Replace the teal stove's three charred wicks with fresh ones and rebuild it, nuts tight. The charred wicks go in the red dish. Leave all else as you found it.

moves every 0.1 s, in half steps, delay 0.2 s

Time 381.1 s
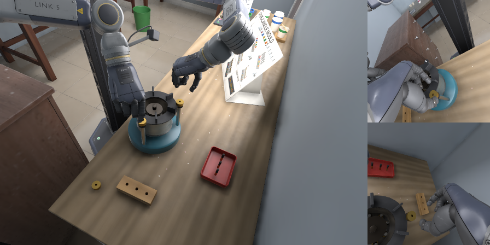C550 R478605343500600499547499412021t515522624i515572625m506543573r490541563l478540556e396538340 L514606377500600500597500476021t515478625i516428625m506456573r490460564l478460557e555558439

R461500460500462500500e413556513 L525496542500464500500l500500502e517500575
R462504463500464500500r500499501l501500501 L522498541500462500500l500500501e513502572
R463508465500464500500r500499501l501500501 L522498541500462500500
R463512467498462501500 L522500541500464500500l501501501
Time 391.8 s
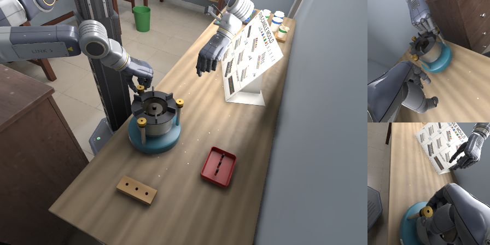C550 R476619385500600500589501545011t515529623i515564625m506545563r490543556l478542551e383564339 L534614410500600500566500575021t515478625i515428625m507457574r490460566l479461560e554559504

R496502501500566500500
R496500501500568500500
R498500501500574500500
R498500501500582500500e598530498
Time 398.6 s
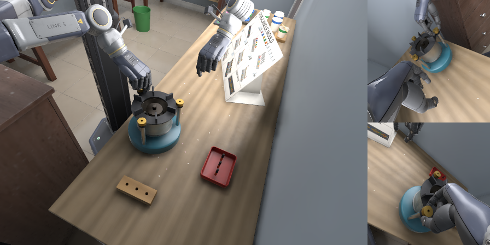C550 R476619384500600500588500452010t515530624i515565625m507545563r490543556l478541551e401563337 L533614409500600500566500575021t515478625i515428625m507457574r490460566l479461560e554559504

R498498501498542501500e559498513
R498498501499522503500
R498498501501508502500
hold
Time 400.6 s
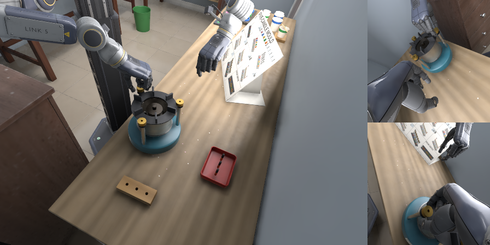C550 R476619384499600499594501533019t515523624i515571625m506544572r490541563l479539557e386545339 L534614410500600500566500575021t515478625i515428625m507457574r490460566l479461560e554559504

R496500501500424500500l501500502
R497500503498410501500m500500502r500499501
R499500503500400500500m500500501e575536494
R499498503500396500500
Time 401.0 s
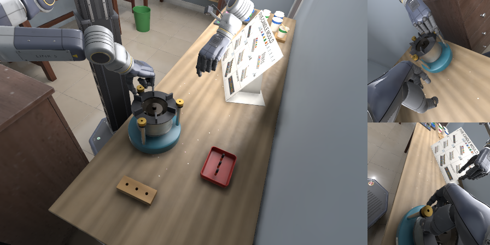C550 R476619384500600500564500577019t515523624i515571625m506544573r490541565l479539559e387562338 L533614409500600500566500575021t515478625i515428625m507457574r490460566l479461560e554559504

R499498503499402498500e596504503
R498500501500414500500
R497500499498430501500e575484509
R496500501498446501500
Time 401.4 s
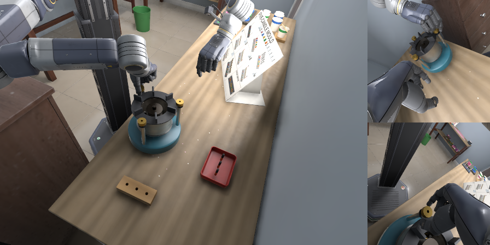C550 R476619385500600501495499600019t515523624i515571625m506543574r490540566l479539560e405567338 L534614409500600500566500575021t515478625i515428625m507457574r490460566l479461560e554559504

R496500501500466500500e533486507
R498500501500484500500
hold
R496500500
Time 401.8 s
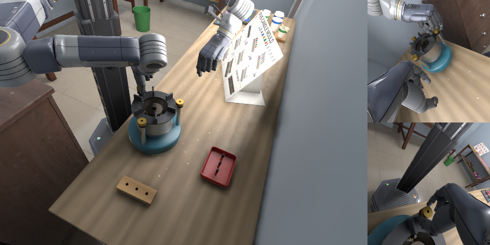C550 R476619385500600501461499592019t515523624i515571625m506543574r490540566l479539560e417565340 L534614410500600500566500575021t515478625i515428625m507457574r490460566l479461560e554559504

hold
Rt500505500i500496500
hold
Rt500505500i500496500
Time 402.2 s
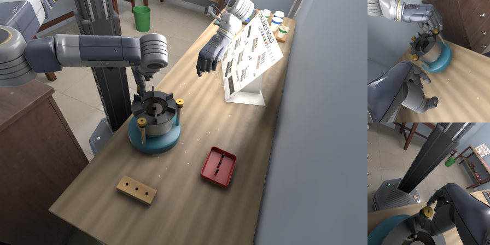C550 R476619384500600500460500592019t515523624i515570625m506543574r490540566l479539560e418564340 L534614409500600500566500575021t515478625i515428625m507457574r490460566l479461560e554559504

Rt500504500i500496500
Rt500499500i500498500
Rt501507498i501494498m500500499l500500499
Rt501515496i502486496m500500497r500500497l500500497
Rt502522493i503480493
R498498501499508498500m500500497r500500497l501500497
R498498501499524498500m500500497r500500497
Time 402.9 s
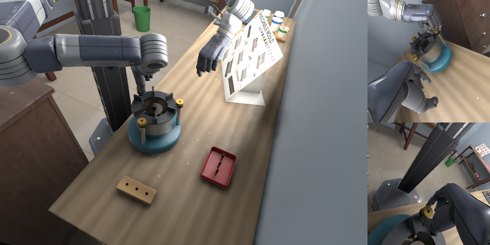C550 R476619384500600500460500592011t515529624i516566625m506544572r490540564l479539558e418564340 L534614410500600500566500575021t515478625i515428625m507457574r490460566l479461560e554559504

R496498501500542500500m500500497r500500497l501501498
R496498501500560500500m500500497r500500497l500500498e440502489
R498498501500576500500
R498498501499590498500m500500497r500501497l500500498e412494494
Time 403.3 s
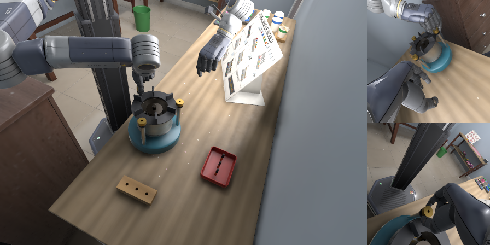C550 R476619384500600500482500598010t514529624i516565625m506544568r490540560l479540555e413565339 L534614409500600500566500575021t515478625i515428625m507457574r490460566l479461560e554559504

R498498501499598498500e407480498
R498498501500600500500m500500497l500501498
R498498501502594499500e434452507
R500498500501584497500t504520494m500501498r499501499l500501499
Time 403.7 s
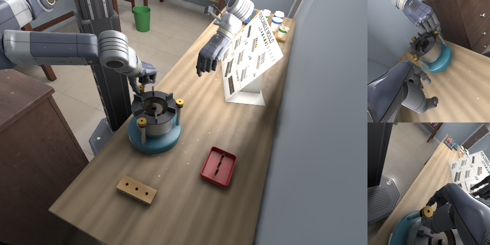C550 R476619384500600499549501587010t514530624i516565625m507544565r491540557l479540553e395563337 L533614410500600500566500575021t515478625i515428625m507457574r490460566l479461560e554559504

R500498500499576498500
R498498501500570500500e497438508
R498498501500564500500t504520493r500502499l500501499e503478503
R498498501500562500500
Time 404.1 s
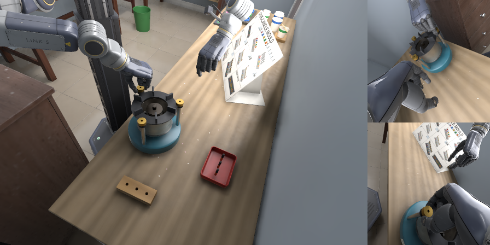C550 R476619384500600499590501543010t515530624i516565625m506545563r490541556l478541551e386550339 L533614410500600500566500575021t515478625i515428625m507457574r490460566l479461560e554559504

R498498501500562500500
R498498501500564500500
R498498501499568498500
R498498501499576498500
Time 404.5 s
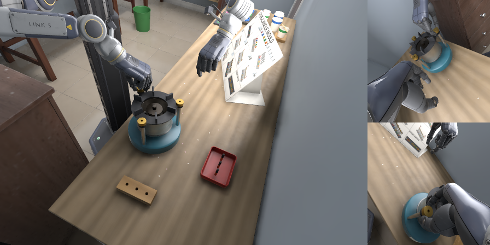C550 R476619385499600500600501497010t515530624i516566625m506545563r490543556l478542551e388548339 L534614409500600500566500575021t515478625i515428625m507457574r490460566l479461560e554559504

R500498500500582500500e599530495
R500498500500580500500e612512507
R498498501498574501500e609500515
R498498501498558501500
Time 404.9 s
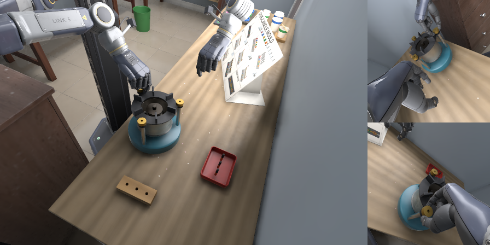C550 R476619385500600501583500444010t515530624i516565625m506545563r490543556l478542551e403557337 L534614409500600500566500575021t515478625i515428625m507457574r490460566l479461560e554559504

R498498501498540501500
R497498499500520500500
hold
hold
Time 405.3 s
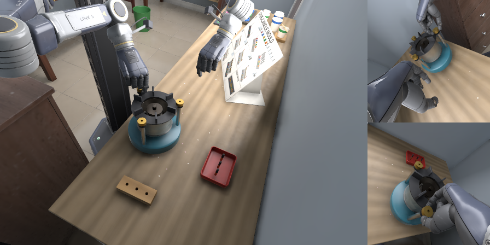C550 R476619385500600500556500417010t515530624i516565625m506545563r490543556l478542551e421559340 L534614410500600500566500575021t515478625i515428625m507457574r490460566l479461560e554559504

hold
Rt502514496i502487496
R497498499500498500500t500503499i500497499
R497496499500484500500t500499500i500501500
R496498501500468500500t500498500i500503500e459480488
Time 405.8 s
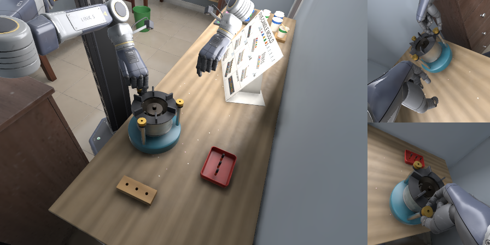C550 R476619385500600500555500417011t515529624i516565625m506545563r490543556l478542551e422559340 L534614410500600500566500575021t515478625i515428625m507457574r490460566l479461560e554559504

R496498501500448500500t500498500i500504500
R496498501500430500500
R496500500500416500500i500501500e380474491
R496500501502408499500t500497500m500499504r500499502l500499501
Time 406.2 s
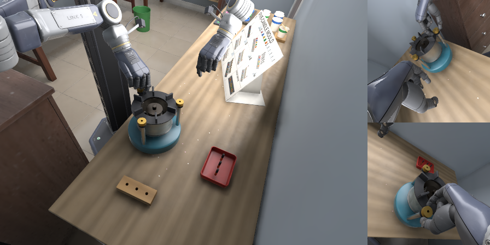C550 R476619384499600500578500437016t515526624i515569625m506545563r490543556l478542551e413556338 L534614410500600500566500575021t515478625i515428625m507457574r490460566l479461560e554559504

R496500501502410499500m500499506r500498506l501498505e408456512
R496498501502418499500i500501500m500500506r500499505l500499504e447432519
R498498501502430499500m500500506r500499503l500500504
R502496499501442497500i500501501m500500505r500500502l501499504
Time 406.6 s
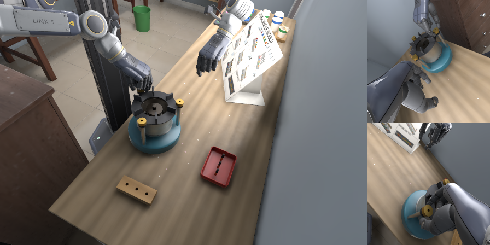C550 R475619384499600499600501498018t515523624i515570625m506544568r490541560l478540554e391548338 L533614409500600500566500575021t515478625i515428625m507457574r490460566l479461560e554559504

R502498499501446497500r500500502e485532495
R500498500501440497500r500500502l501499503e484598487
R496500501502432499500m500500501r500500502e494626485
R496500501500424500500r500500502
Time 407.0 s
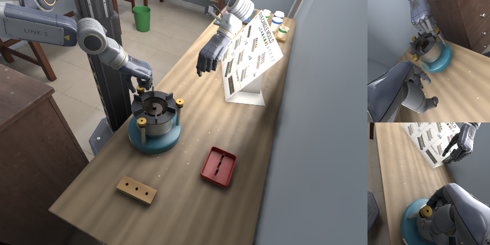C550 R476619384500600499591501542019t515523624i515571626m507544573r490541563l479539558e386543340 L534614410500600500566500575021t515478625i515428625m507457574r490460566l479461560e554559504

R497500503498412501500r500500502
R499500503498400501500
R499500503500396500500r500499501e589522497
R499500503500400500500
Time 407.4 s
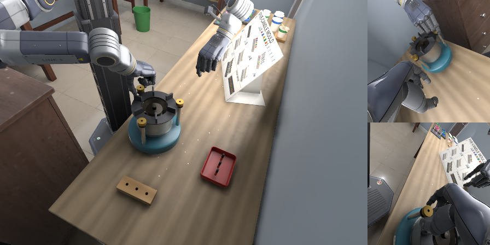C550 R476619384500600500550500586019t515523624i515571626m507543574r490541565l479539560e390564338 L533614409500600500566500575021t515478625i515428625m507457574r490460566l479461560e554559504

R498498501500412500500e591496507
R498500501500428500500e572484508
R496500500499446498500e555480509
R496500500497464499500
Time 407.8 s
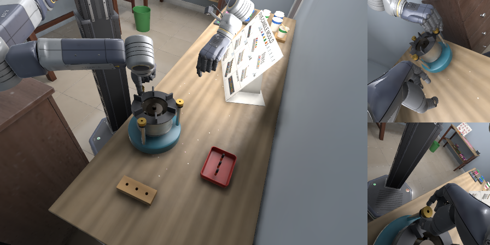C550 R476619385500600501482499598019t515523624i515571626m507543574r490540566l479539560e410567338 L534614409500600500566500575021t515478625i515428625m507457574r490460566l479461560e554559504

R498498501498482501500
hold
hold
R496500500
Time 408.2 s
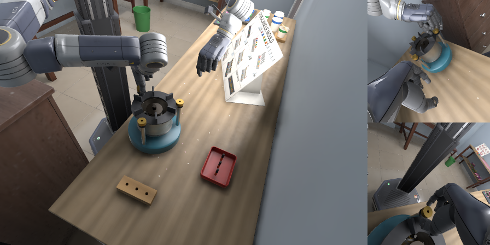C550 R476619385500600500460500592019t515523624i515571626m507543574r490540566l479539560e418564340 L534614410500600500566500575021t515478625i515428625m507457574r490460566l479461560e554559504

Rt500505500i500494499
hold
Ri500495500
Rt500504500i500496500
Rt500501500i500499500
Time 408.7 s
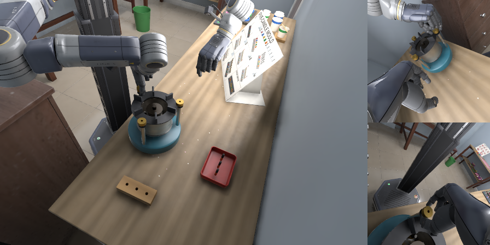C550 R476619384500600500460500592014t515526624i516567625m507543574r490540566l479539560e418564340 L534614410500600500566500575021t515478625i515428625m507457574r490460566l479461560e554559504

Rt501509497i501491497m500500499r500500498l500500499
Rt501517495i502484495m500500497r500500497l500500497
Rt502520493i503481493r500500497l501500497
R498498501500506500500t502520494i503480493m500500497r500500497l501501497
R498498501500522500500m500500497r500500497
R498498501499540498500m500500497r500500497l500500498e458500491
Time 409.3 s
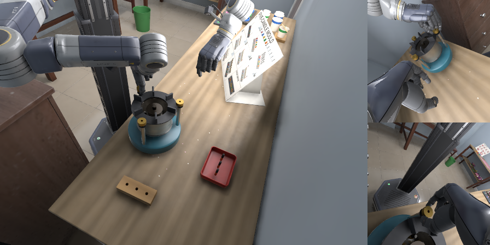C550 R476619384500600500461500592010t515529624i516565625m507544571r490540563l479539557e418564340 L534614409500600500566500575021t515478625i515428625m507457574r490460566l479461560e554559504

R498498501499558498500m500500497r500500497l500500498
R498498501500576500500e427496490
R498498501502590499500m500500497r500501498l500501498
R497498499499598498500e409486499
